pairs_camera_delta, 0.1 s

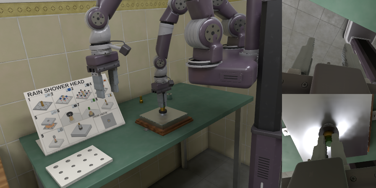R 112 55 1139, 9 95 30, 79 -26 56, 12. L -108 -9 712, 10 94 31, 61 -31 73, 52. Base. Camera 510, -10 -95 -31

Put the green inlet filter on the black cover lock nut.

R: position x=-1 y=+1 z=+0 rotation rx=+0.4 ry=-0.1 rz=+0.2 grip=+18 | L: position x=+0 y=+0 z=+0 | base forward=+0 left=+0 turn_left=+0.0
